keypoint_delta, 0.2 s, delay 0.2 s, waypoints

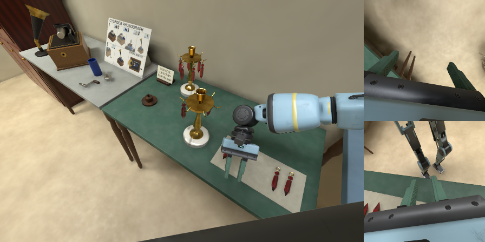R 173 514 209, -21 68 -71, -96 0 28, 31. L -461 257 158, 0 100 0, -99 0 -15, 110. Base. Camera 586, 0 75 67, 100 0 0

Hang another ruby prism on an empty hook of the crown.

R521507543480496499484496509 L500500500500501500499501501 B500500500
